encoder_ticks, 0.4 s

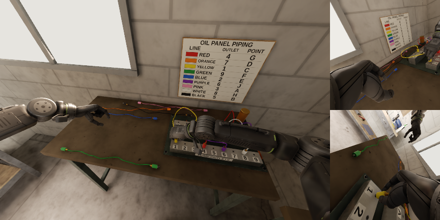R joints 66 46 -84 117 56 -47 -3, 475 -54 69, 27 -4 -96, 28 96 4, 2, tips 11 30 104, 13 51 105, 5 38 53, -9 36 48, -18 35 43. L joints 98 79 -107 105 130 -35 -22, 504 273 177, -1 -47 -88, -86 46 -23, 17, tips 13 -19 105, 13 -60 105, 5 -36 62, -8 -34 55, -18 -33 50. Torso joints 744. Base. Head 0 42. Camera 137 1 571, 74 0 -67, 0 -100 0
2800,2568,1093,3375,2683,1509,2017,2,11,30,104,13,51,105,5,38,53,-9,36,48,-18,35,43,3158,2948,827,3239,3525,1654,1799,17,13,-19,105,13,-60,105,5,-36,62,-8,-34,55,-18,-33,50,744,0,0,2048,2049,2526

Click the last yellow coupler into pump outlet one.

2786,2571,1088,3367,2673,1524,2011,0,15,55,93,18,26,93,5,38,52,-9,36,48,-18,36,42,3157,2945,827,3237,3526,1654,1799,17,12,-19,105,12,-60,105,5,-37,61,-8,-34,55,-18,-33,50,744,0,0,2048,2048,2526
